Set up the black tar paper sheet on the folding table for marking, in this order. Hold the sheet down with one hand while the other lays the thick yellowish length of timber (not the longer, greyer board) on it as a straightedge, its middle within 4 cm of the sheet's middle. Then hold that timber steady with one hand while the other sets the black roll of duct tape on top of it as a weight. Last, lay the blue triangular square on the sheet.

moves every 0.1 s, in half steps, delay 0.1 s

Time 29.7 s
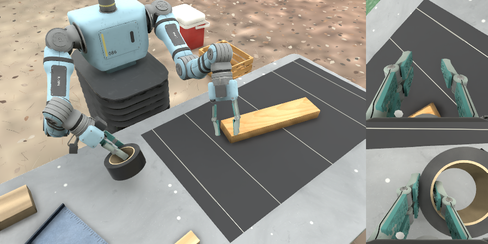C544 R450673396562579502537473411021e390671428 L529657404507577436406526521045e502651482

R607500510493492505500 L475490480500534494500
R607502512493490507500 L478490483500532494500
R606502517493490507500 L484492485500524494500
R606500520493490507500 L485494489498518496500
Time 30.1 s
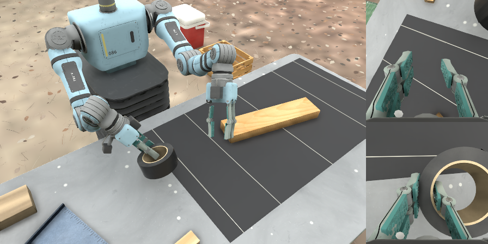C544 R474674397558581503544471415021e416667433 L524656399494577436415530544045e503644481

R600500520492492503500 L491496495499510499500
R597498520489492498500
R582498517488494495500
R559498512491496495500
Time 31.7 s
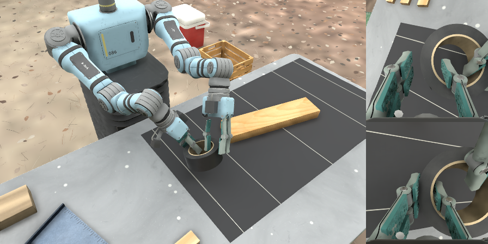C544 R505675402555583501553466422021e436654441 L521663391494577436421536550045e501641479

L497512489
R499498501
L500498500499500499500
L500498500499500499460
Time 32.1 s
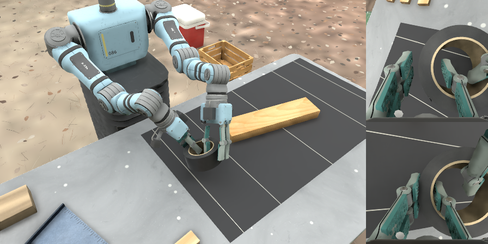C544 R505675402556583501553466422021e436654441 L520666388497576436422538549045e499640478

L499500501500500500460
L499500501500500500460
L499500501500500500464
L500498500
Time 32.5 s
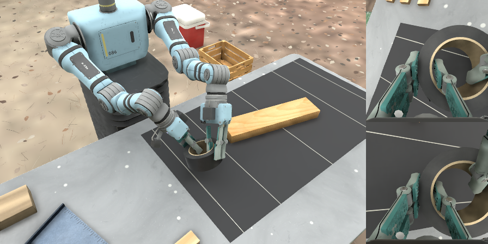C544 R505675402556583501552466422021e436654441 L520666388497576435422539549022e499641478

hold
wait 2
R499498501500500500500
hold
hold
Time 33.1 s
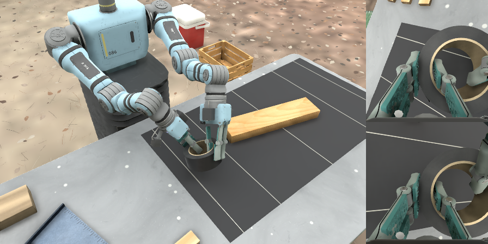C544 R505675402555583501552466422021e436654441 L520666388498576435422539548020e499641478

hold
R499500499500498500524
hold
hold
hold
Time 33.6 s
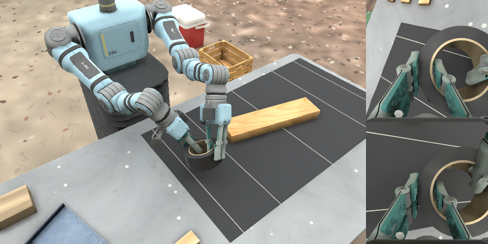C544 R505675402555583501552466422030e436654441 L520666388497576435422539549020e499641478

hold
R486480501
R467454500500500500460 L501498501
R466446505508504500460 L517498517500494503500
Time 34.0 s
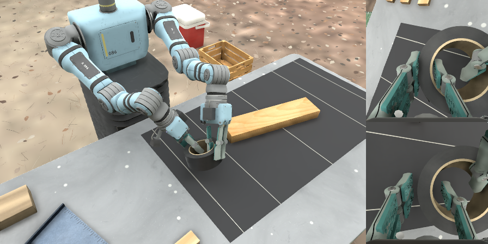C544 R504673402555583501553466422045e436654441 L520666388497576435422539549020e499641478

R479454511518510500460 L538498539502486507500
R495474517526514501500 L563500556505480510500
R502496518530518505500 L590504570507478507500
R517504520534520504500 L584504575508480512500
